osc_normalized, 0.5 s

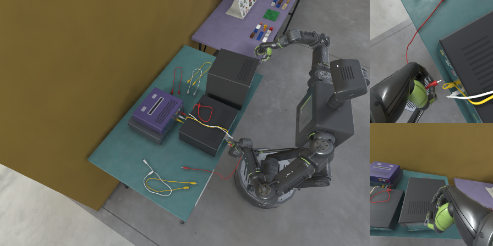R 380 -338 414, 21 37 -91, 87 -50 -1, 11, tips 17 29 106, 17 66 108, 6 44 74, -10 40 66, -21 39 59. L 403 118 77, 7 -73 -68, -20 -68 71, 1, tips 18 -34 106, 19 -55 109, 7 -45 63, -10 -43 56, -22 -42 51. Base. Camera 524 784 1391, 15 -49 -86, -96 -28 0

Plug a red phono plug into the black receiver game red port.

[0.000, 0.000, 0.000, 0.000, 0.000, 0.000, 0.77, 0.000, 0.000, 0.000, 0.000, 0.000, 0.000, 0.000, 0.000, 0.000, 0.000, 0.000, 0.000, 0.000, 0.000, 0.000, 0.173, -0.014, -0.007, 0.005, -0.010, 0.012, 1.00, 0.000, 0.000, 0.000, 0.000, 0.000, 0.000, 0.000, 0.000, 0.000, 0.000, 0.000, 0.000, 0.000, 0.000, 0.000, 0.000, 0.000, 0.000]
